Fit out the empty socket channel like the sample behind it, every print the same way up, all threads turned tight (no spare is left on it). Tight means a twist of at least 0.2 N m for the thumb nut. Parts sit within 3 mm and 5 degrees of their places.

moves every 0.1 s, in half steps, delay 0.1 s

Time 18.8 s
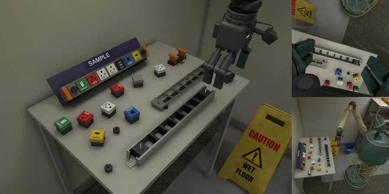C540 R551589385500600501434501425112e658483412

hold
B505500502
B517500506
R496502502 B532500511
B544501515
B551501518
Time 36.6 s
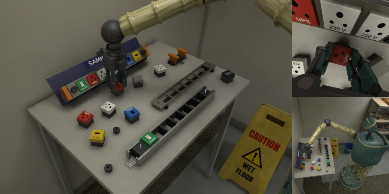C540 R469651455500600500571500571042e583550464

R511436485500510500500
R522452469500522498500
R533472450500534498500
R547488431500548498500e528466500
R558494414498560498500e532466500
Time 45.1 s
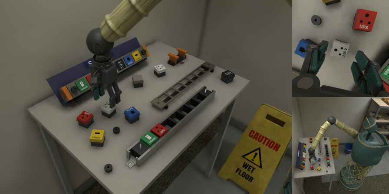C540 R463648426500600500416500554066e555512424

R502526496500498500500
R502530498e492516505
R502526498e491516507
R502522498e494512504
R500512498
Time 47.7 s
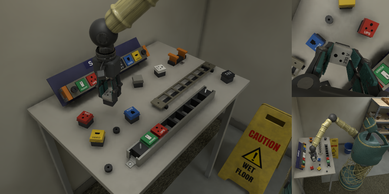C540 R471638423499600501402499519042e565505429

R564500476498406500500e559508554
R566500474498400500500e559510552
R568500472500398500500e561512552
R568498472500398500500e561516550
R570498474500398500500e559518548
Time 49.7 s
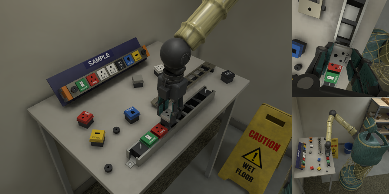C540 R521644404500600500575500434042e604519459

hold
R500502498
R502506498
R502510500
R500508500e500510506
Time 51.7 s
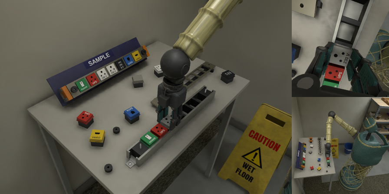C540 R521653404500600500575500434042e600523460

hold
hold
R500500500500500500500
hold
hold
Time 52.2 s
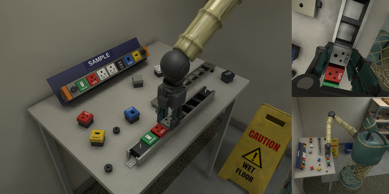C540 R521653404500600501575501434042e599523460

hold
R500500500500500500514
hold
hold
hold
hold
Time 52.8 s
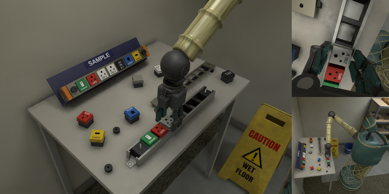C540 R521653404500600501575501434056e599523460

R500496498498500500500
R500490498498500500510
R500472502498502500500
R499456508500506500500
R498458524500516500500e534486502
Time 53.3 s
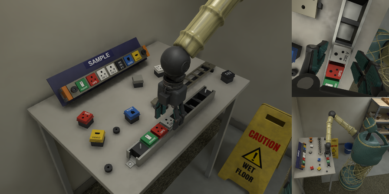C540 R521648405500600500574500432066e603520459

R497474542500526498500e536496508
R494488568500540498500e539502513
R492496590500552500500e541506513
R493500608500564500500e543508513
R494500618500570500500e539508511
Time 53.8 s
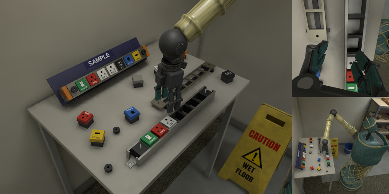C540 R519644425500600499540500409066e614521463

R492500622502574498500e533508510
R492500624502574498500
R492502624502574500500
R492500624502574500500e512508505
R492500624502574498500e506512506
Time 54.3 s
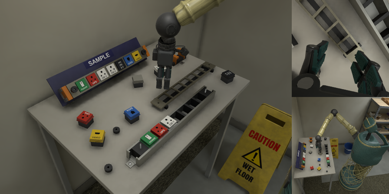C540 R518644458500600499472499404066e621524465

R492502622500574498500e498512506
R490502616502570500500e490508503
R491500610502566500500e486510503
R492506590502554500500e482512503
R496514568502542500500e482514503
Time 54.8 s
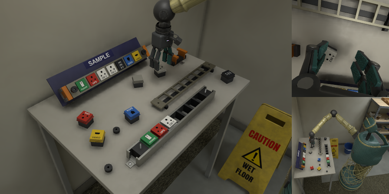C540 R516645489500600499421499439066e619528466

R495514544502528500500
R496512524502514500500
R499508510502506500500
hold
hold
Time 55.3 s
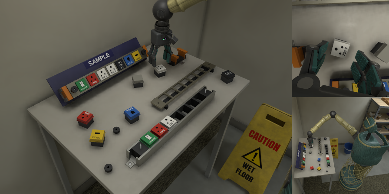C540 R516648496500600500413500451066e616530467

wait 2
R500500498
R502508498
R502516496
R502526496
R502530498
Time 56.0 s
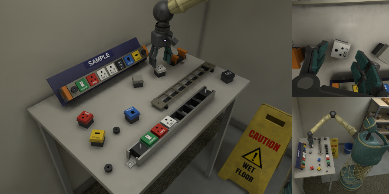C540 R516650495500600500413500451066e615531467

R502526498
R502516498
R502506498
R500500498e502506504
R498498498500500500472
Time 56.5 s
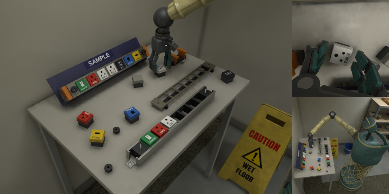C540 R517655495500600500413500450066e615532468

hold
hold
hold
hold
hold
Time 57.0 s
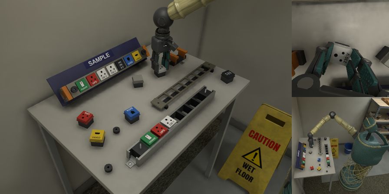C540 R517655495500600500413500450042e615533468

R500500500500500500494
hold
hold
R500500498
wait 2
R500494498
R500484498
R500464500
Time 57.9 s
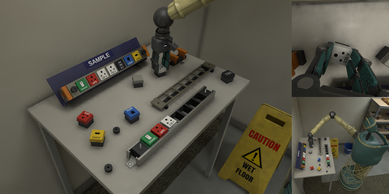C540 R517655495500600500413500450042e615532468

R500446498
R501436492500496500500e521474491
R501436484500488498500e525476492
R504452466500476498500e524480494
R508472444500464500500
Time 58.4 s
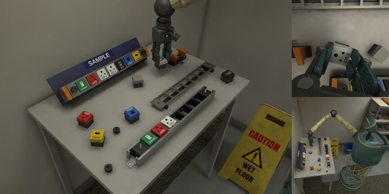C540 R517640493500600500416500445042e621525466

R511488421500450500500
R514494403500436500500e526490498
R517498389500428500500e526496500
R520498383498422500500e522496499
R520498379498420500500e516496499
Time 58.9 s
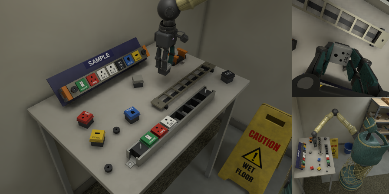C540 R521638468500600501458501409042e627522465

R518498377498418500500e508496501
R518500377498418500500e500496500
R518500379498420500500e494496498
R518500383500422500500e488496497
R517498389500426500500e480496497
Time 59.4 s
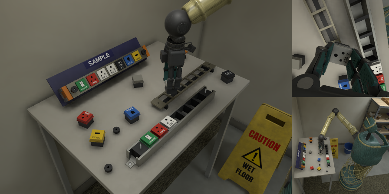C540 R526638436500600501532501405042e626521464

R514500405498436500500
R513506423498448500500
R510514447498464500500
R504522466498478500500
R501524484498490500500
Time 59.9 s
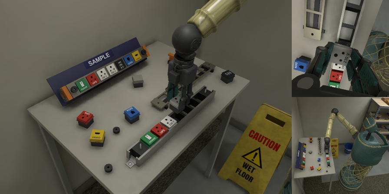C540 R529640415500600501573500432042e620520463

R500518494
R500510498e498510504
R500502498500500500500
hold
hold
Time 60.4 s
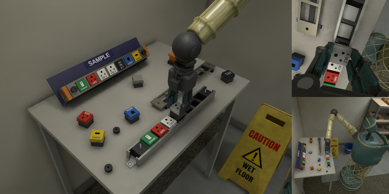C540 R529643413500600500575500434042e619522463

hold
R500504500
R500508500
R500508500
R500504500
R500506498
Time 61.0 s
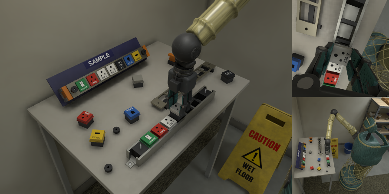C540 R529645414500600500575500434042e618522463

R500508498
R498510500
R498510500
R500510500
R500510500
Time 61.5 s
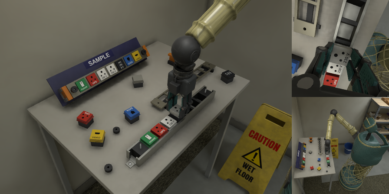C540 R529647413500600500575500434042e616523464

R500510500
R500510500
R500510498
R498510498
R498510500e496510504
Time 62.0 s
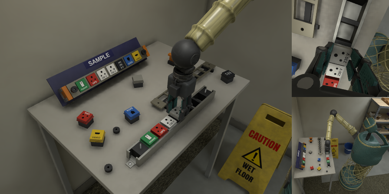C540 R529650413500600500575500434042e614524464

R500510500e498510506
R500510500e498508504
R500508500
hold
R498502498
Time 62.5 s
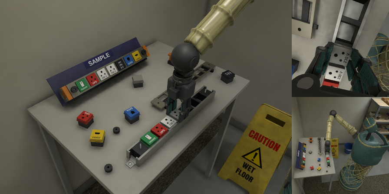C540 R529653414500600500575500434042e614526465

hold
hold
R500500500500500500500
hold
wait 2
R498500498500500500514
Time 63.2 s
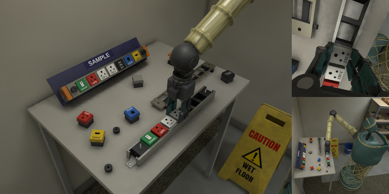C540 R529653413500600500575500434042e614525464

hold
R500500500
hold
hold
R500494498
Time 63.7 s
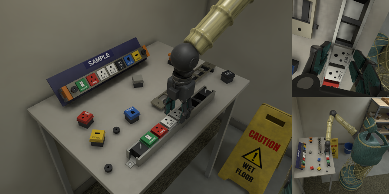C540 R529653414500600500575500434056e613525464

R500486498500500500510
R504472502500502500500
R507458509500506500500
R519462521500516500500e552490503
R534478536500528500500e568502508
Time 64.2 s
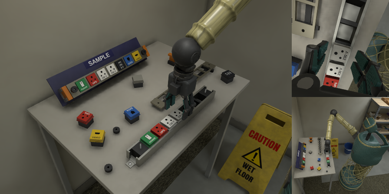C540 R531646415500600500573500431066e621522464

R552492558500542500500e587510512
R565496574500552500500e606514511
R577498585500560498500e622522510
R582500592500566498500e630532504
R586502596500570498500e634540499
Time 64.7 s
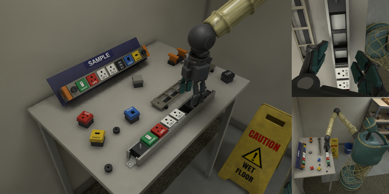C540 R547644433500600499535500406066e651528467

R586502596502570498500e633548493
R586500596502570498500e629560488
R584500594502568498500e623568484
R576500587502562498500e607568481
R567500579500556496500e591572482
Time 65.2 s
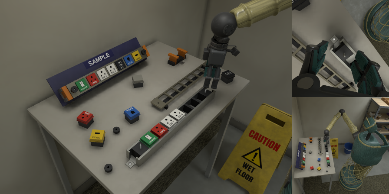C540 R571644459499600500471499404066e686546463

R558498568500550496500
R541500549502536498500
R526500530502522498500
R521498521502516496500
R519498521502514498500e520538493
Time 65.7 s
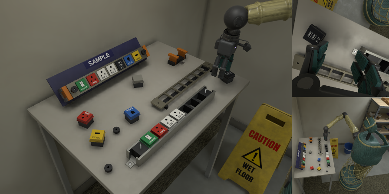C540 R583644473499600499440499420066e700561460

R517498519502514498500e528570494
R517498519500514498500e528612496
R519500521500516500500e523624489
R523504524500518500500e519606485
R530506534502524498500e519590481
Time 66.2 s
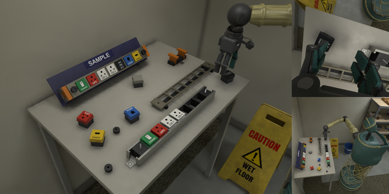C540 R588644479499600499429499429066e707589457

R538512539502530498500e517570479
R530514530500524498500e517536483
R519514519500514498500e513508491
R507508509e502498498
R502502500502502498500e500498500
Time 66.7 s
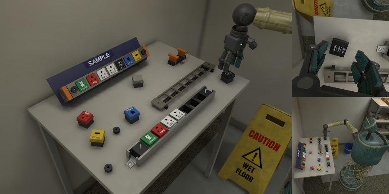C540 R595648487500600499417499444066e711599453

Re500498500
hold
hold
Re502494500
R500500500
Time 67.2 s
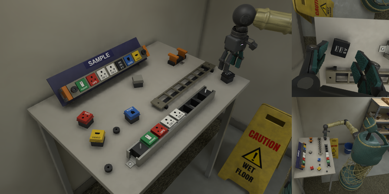C540 R595648487500600500417500444066e711598453

R502508498e506490498
R502516496e504494498
R504526494e506496496
R504530496e506494496
R504528496e506494496
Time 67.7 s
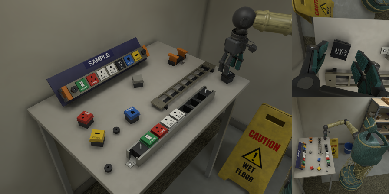C540 R596652486500600500417500444066e712596453

R502516498e502500498
R500508498e504500498
hold
hold
R498498498500500500472
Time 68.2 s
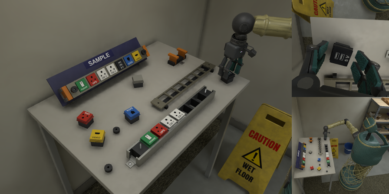C540 R596656486500600500417500444066e712596452

hold
hold
hold
hold
hold
R500492500500500500494
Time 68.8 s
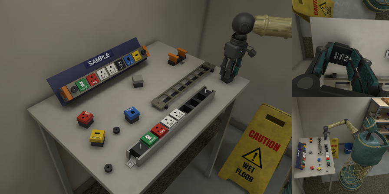C540 R596656486500600500417500444042e712596452

R500482500
R500464498
R498446498
R496436494500496500500e494482506
R489436487500490500500e491470509
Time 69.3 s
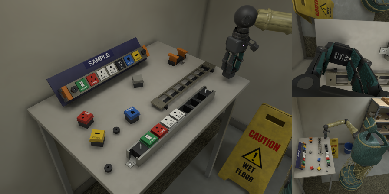C540 R596645486500600500418500443042e712595453

R476452472500478500500e485458515
R461470457500466500500
R444486440500452500500
R431494425500438500500
R421498415500430500500
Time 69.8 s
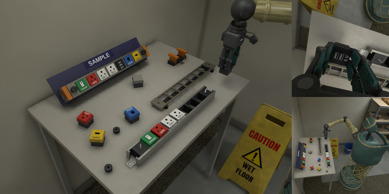C540 R584638473500600501444501417042e704577459

R416500408498426502500
R414498406498424502500
R416498406498422502500
R416498408500422502500e382414524
R414498408500424502500e378426520
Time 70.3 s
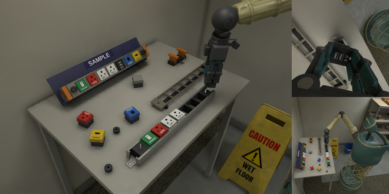C540 R561638448501600501512501401042e675548468

R416500408498424502500e375436514
R420500413498428502500
R431500425498438502500e388446497
R442502438498448502500
R459510457498462502500
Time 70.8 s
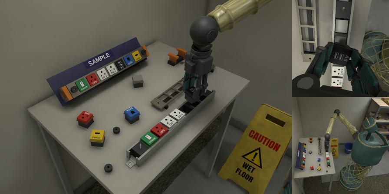C540 R541638427501600501567500426042e643532469

R476520474498476502500
R487522487500488502500
R496518496
R498508498
hold
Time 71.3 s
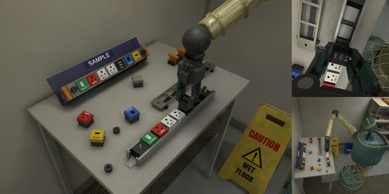C540 R538643423500600500575500434042e636532469

hold
R500500500
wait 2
R500502500
R502506500
R502508498
R500506498
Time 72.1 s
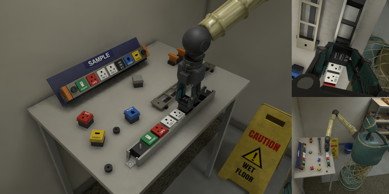C540 R538644423500600500575500434042e635532469

R500506500
R500508500
R500510498
R500510498e498510504
R500510498
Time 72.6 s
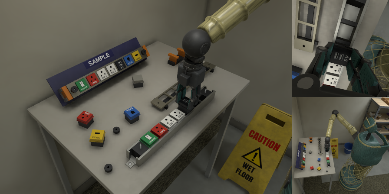C540 R538646423500600500575500434042e635533470

R500510500
R500508500
R500510500
R500510500500500500500
R500510500
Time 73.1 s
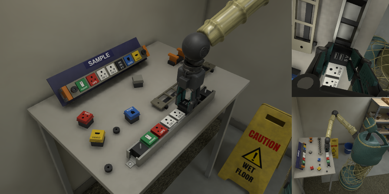C540 R538650423500600500575500434042e634535470

R500510500
R500510498
R500510498
R500510500
R500508500
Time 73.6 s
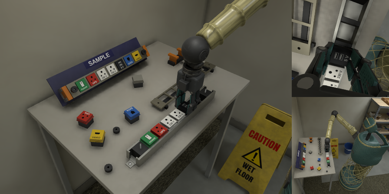C540 R538652423500600500575500434042e632536471

hold
hold
R500502500500500500514
hold
hold
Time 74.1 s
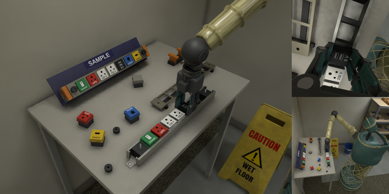C540 R538653423500600500575500434047e632536471

hold
R498496498
R498490498
R498478498500500500510
R494464498e510490497
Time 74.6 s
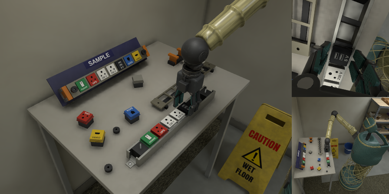C540 R538652423500600500575500434056e633535470

R482458497500502500500e500486496
R464468498500504500500e474484492
R442482494500504500500e447484490
R418492493500506500500e419486487
R398498491500508500500e399490483
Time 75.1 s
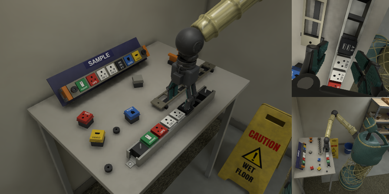C540 R528644422500600500573500432066e623531468

R386500491500510500500e389496479
R382500490500510500500e391500477
R387500489500510500500e397504475
R398504489500508502500e411508476
R420510493500506502500e429512479
